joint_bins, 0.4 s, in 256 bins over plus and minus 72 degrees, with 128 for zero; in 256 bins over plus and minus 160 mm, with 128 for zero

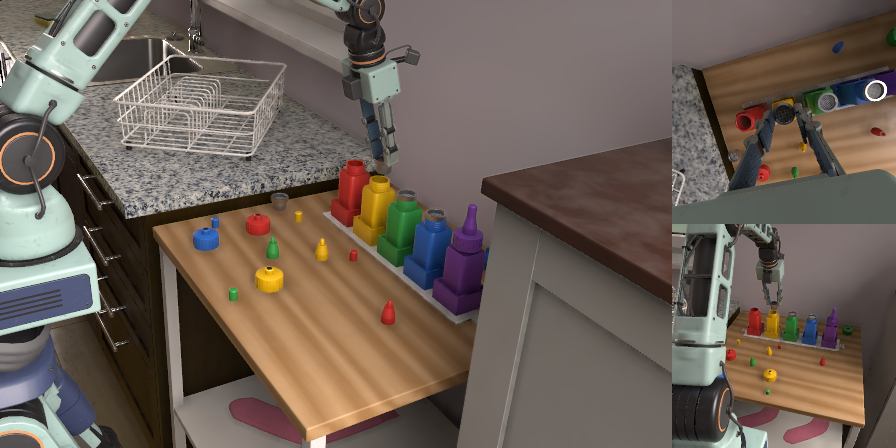R joints -10 37 -9 79 5 49 1, 672 45 191, 26 0 -97, 0 -100 0, 36. Torso joints 401. Base. Camera -85 -1015 700, 47 75 -46, 86 -51 5

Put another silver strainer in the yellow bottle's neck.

127 127 128 130 128 126 128 56 128 128 128 128
